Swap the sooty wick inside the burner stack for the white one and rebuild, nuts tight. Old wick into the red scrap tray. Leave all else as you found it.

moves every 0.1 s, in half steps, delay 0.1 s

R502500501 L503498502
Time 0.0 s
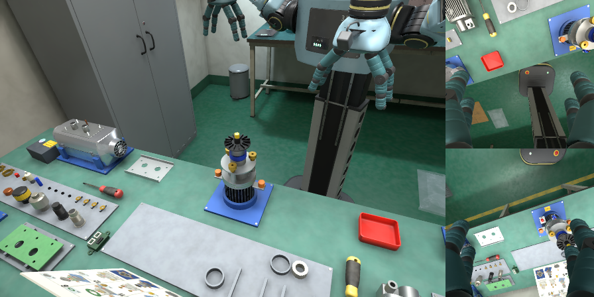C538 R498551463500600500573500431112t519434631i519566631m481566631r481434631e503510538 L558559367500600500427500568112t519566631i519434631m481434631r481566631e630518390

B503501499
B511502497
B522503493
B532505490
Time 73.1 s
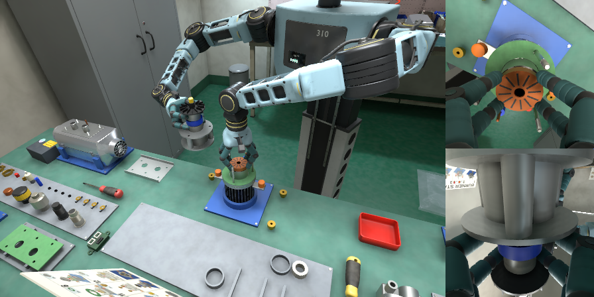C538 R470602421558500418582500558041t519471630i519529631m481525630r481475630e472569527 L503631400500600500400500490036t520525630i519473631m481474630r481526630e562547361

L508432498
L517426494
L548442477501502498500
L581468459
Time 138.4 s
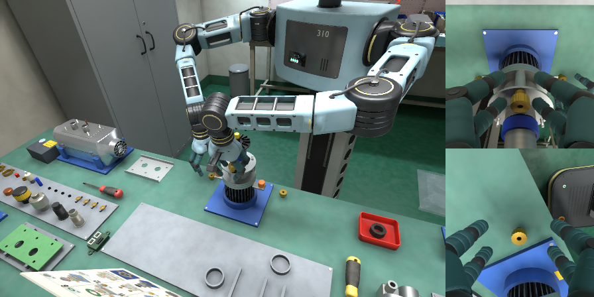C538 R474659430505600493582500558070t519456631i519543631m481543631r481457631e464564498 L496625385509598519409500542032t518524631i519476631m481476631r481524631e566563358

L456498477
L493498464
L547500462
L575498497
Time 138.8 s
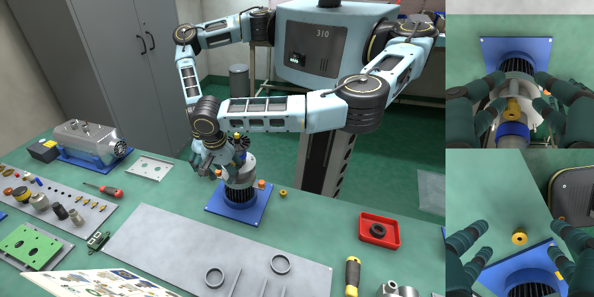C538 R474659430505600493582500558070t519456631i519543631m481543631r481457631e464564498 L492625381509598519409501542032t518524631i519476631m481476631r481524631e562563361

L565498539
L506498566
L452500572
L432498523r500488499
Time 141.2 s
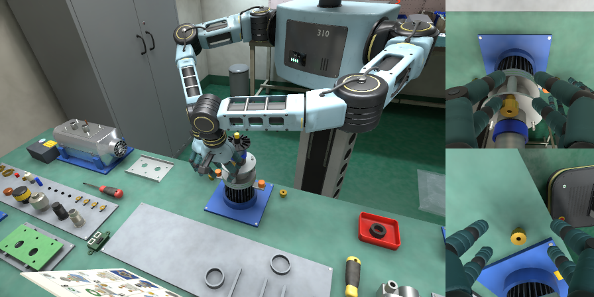C538 R474659430505600493582500558070t519456631i519543631m481543631r481457631e464564498 L492625382509598519409500542032t518524631i519476631m481472631r481523631e562564361

L566498538m500503500e543494465
L509496569
L454500573m500499500
L432498523r500489498
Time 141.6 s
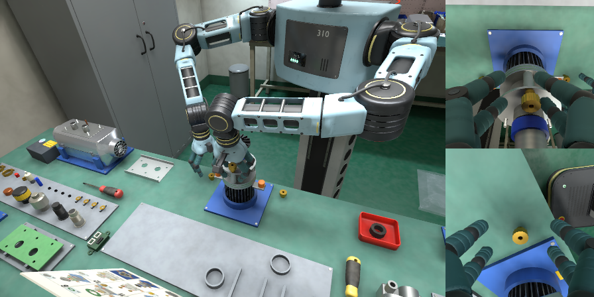C538 R474659429505600494582500558070t519456631i519543631m481543631r481457631e464563498 L499625384508598519409500541032t518524631i519476631m481477631r481533632e569563355

L443500467r500496499
L499500433r500499500
L551502435m500512498
L576500484
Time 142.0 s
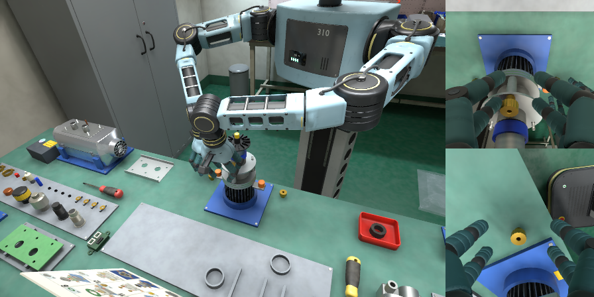C538 R474659430505600493582500558070t519456631i519543631m481543631r481457631e464563497 L492625382509598519409500542032t518524631i519476631m481472632r481524631e562563362

L567498540m500503500
L509496569m500500501
L455498571m500499500
L433498521r500489498
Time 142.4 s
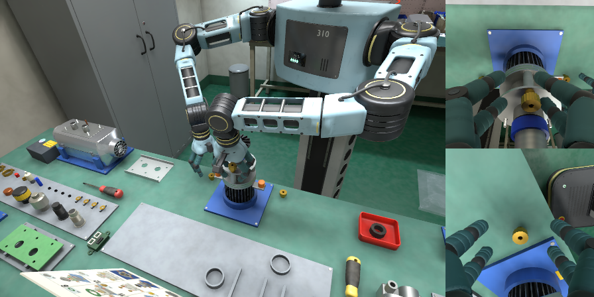C538 R474659429505600494582500558070t519456631i519543631m481543631r481457631e464563498 L499625386508598519409500541032t518524631i519476631m481476631r481530632e569563355

L443498467r500496499
L498500435r500499500
L547502434501498503500m500511498
L553502480499484502500m500508499
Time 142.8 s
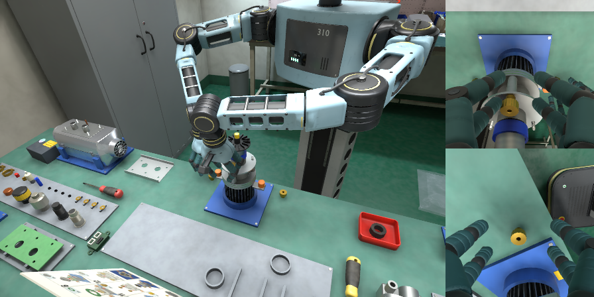C538 R474659430505600493582500558070t519456631i519543631m481543631r481457631e464563497 L492625382509598519409500542032t518524631i519476631m481472631r481524631e562563361

L533500528500470500500m500503500
L512498544500458500500
L503500532500456500500m500499500
L504500514500468500500
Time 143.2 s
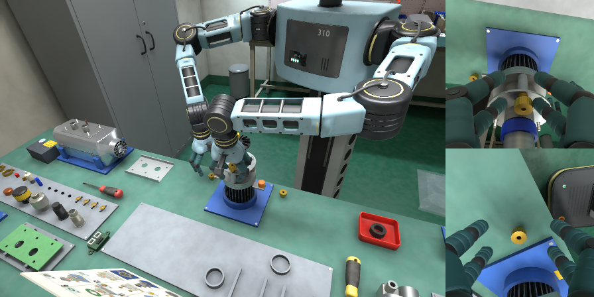C538 R475659430505600493582500558070t519456631i519543631m481543631r481457631e464563498 L497625384505598520404500526032t518524631i519476631m481477631r481524631e568564356

hold
hold
hold
hold
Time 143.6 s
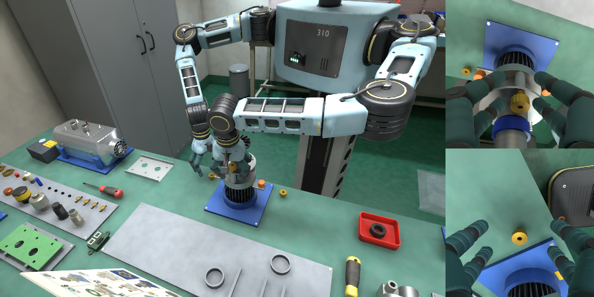C538 R474659429505600493582500558070t519456631i519543631m481543631r481457631e464563498 L497626385503598520401500516032t518524631i519476631m481476631r481524631e570564355

hold
Lm500512501r500487501
Lm500522492r500478492
Lm500522492r500478492
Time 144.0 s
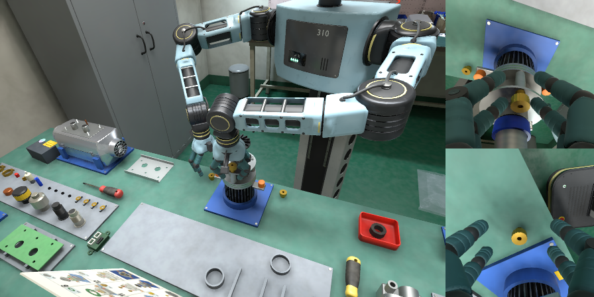C538 R474659430505600493582500558070t519456631i519543631m481543631r481457631e464563498 L497626385503598520401500516032t518524631i519476631m481481631r481519632e570564355

Lm500522490r500493499
L503498499r500478490
hold
hold
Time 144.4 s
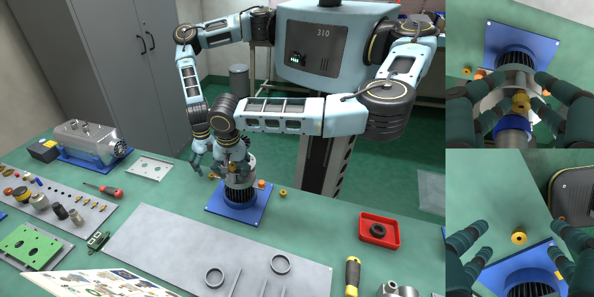C538 R474659430505600493582500558070t519456631i519543631m481543631r481457631e464563498 L498626385503598520401500516032t518524631i519476631m481484630r481519632e570564354

hold
hold
L500498500500514500500r500478491
L497498501500530500500
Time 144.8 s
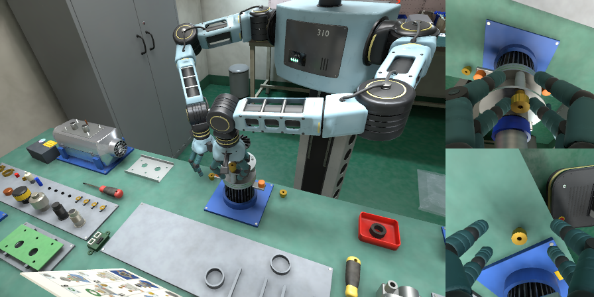C538 R474659430505600493582500558070t519456631i519543631m481543631r481457631e464563498 L497626385503598520401500516032t518524631i519476631m481484630r481518631e570564355

L495498501500542500500
L494498503500546500500
L494498503500548500500
L495498504500548500500
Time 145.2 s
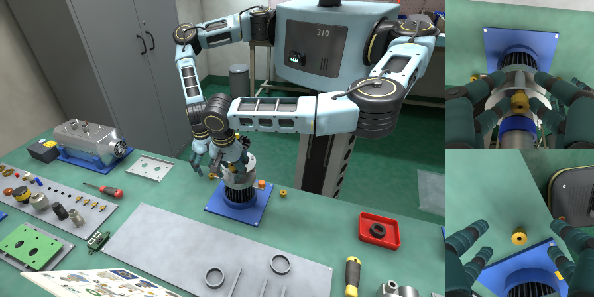C538 R474659430505600493582500558070t519456631i519543631m481543631r481457631e464563498 L496626385508598519407500538032t518524631i519476631m481484630r481518631e567564357

L495498504502550501500
L494498506500550500500
L496498507500550500500
L496498507500546500500
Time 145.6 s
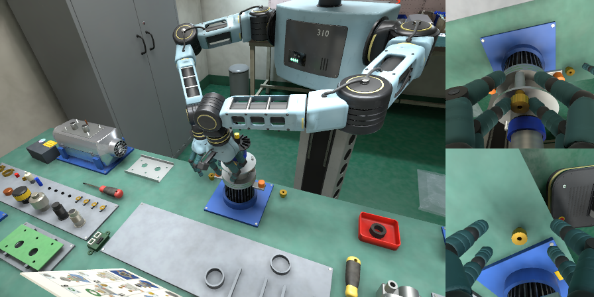C538 R474659430505600493582500558070t519456631i519543631m481543631r481457631e464563498 L495626386513598516422500562032t518524631i519476631m481484630r481517631e563564360

L499498506500534500500
L501498503
hold
hold
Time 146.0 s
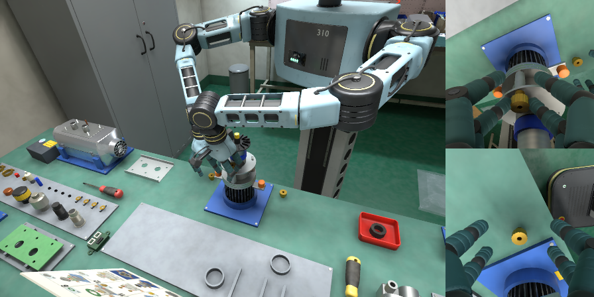C538 R474659430505600493582500558070t519456631i519543631m481543631r481457631e464563498 L494626386516598514434500575032t518524631i519476631m481484630r481517631e560563363

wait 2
Lm500511496r500489496
Lm500501500r500501500
Lt500502500i500498500m500498500r500502500
Lt500505500i500495500m500496500r500504500
Li500496500m500490500r500510500
Lt500502500
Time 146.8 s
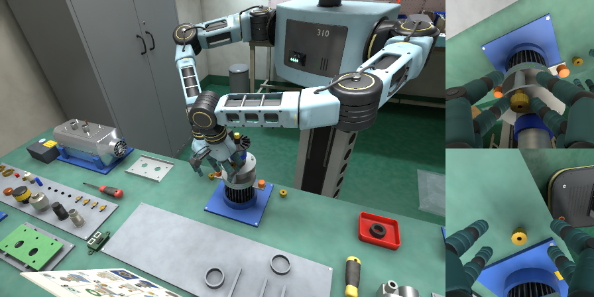C538 R474659430505600493582500558070t519456631i519543631m481543631r481457631e464563498 L494626386516598514434500575038t518527631i519473631m481480631r481521631e560563363

Lr500506500
hold
hold
hold
Rt500513500i500487500m500488500r500513500 L500498488499490502500t500497500i500506499m500506499r500494499
